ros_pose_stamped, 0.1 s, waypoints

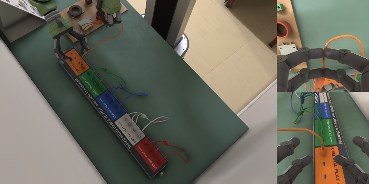R 609 -25 93, 24 83 -51, 96 -28 -1, 87, tips 18 -46 147, 18 58 146, -18 28 146, -18 -28 147. L 423 -12 132, 10 -4 -99, 35 94 0, 0, tips 18 8 132, 18 -5 132, -18 -6 132, -18 7 131. Base. Camera 885 431 980, -32 -17 -93, -61 79 6
right_pose: {position: {x: 0.6085, y: -0.0248, z: 0.0932}, orientation: {x: -0.698, y: -0.518, z: -0.392, w: 0.301}}
right_gripper: {position: 0.0874}
right_thumb: {thumb_x: 0.0184, thumb_y: -0.0457, thumb_z: 0.1466}
right_index: {index_x: 0.0184, index_y: 0.0577, index_z: 0.1464}
right_middle: {middle_x: -0.0184, middle_y: 0.0283, middle_z: 0.1463}
right_ring: {ring_x: -0.0184, ring_y: -0.0276, ring_z: 0.1467}
left_pose: {position: {x: 0.4226, y: -0.0125, z: 0.1316}, orientation: {x: 0.175, y: 0.983, z: -0.012, w: 0.052}}
left_gripper: {position: 0.0000}
left_thumb: {thumb_x: 0.0180, thumb_y: 0.0083, thumb_z: 0.1317}
left_index: {index_x: 0.0184, index_y: -0.0054, index_z: 0.1319}
left_middle: {middle_x: -0.0184, middle_y: -0.0065, middle_z: 0.1316}
left_ring: {ring_x: -0.0184, ring_y: 0.0073, ring_z: 0.1314}
base: {forward: 0.0000, left: 0.0000, turn_left: 0.000}

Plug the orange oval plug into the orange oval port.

right_pose: {position: {x: 0.5964, y: -0.0760, z: 0.1221}, orientation: {x: -0.693, y: -0.524, z: -0.391, w: 0.305}}
right_gripper: {position: 0.0873}
right_thumb: {thumb_x: 0.0184, thumb_y: -0.0458, thumb_z: 0.1466}
right_index: {index_x: 0.0184, index_y: 0.0576, index_z: 0.1461}
right_middle: {middle_x: -0.0184, middle_y: 0.0282, middle_z: 0.1464}
right_ring: {ring_x: -0.0184, ring_y: -0.0280, ring_z: 0.1459}
left_pose: {position: {x: 0.4876, y: -0.0034, z: 0.1511}, orientation: {x: 0.238, y: 0.968, z: -0.020, w: 0.077}}
left_thumb: {thumb_x: 0.0181, thumb_y: 0.0002, thumb_z: 0.1265}
left_index: {index_x: 0.0184, index_y: 0.0066, index_z: 0.1237}
left_middle: {middle_x: -0.0184, middle_y: 0.0056, middle_z: 0.1243}
left_ring: {ring_x: -0.0184, ring_y: -0.0042, ring_z: 0.1241}
base: {forward: 0.0001, left: 0.0003, turn_left: 0.000}
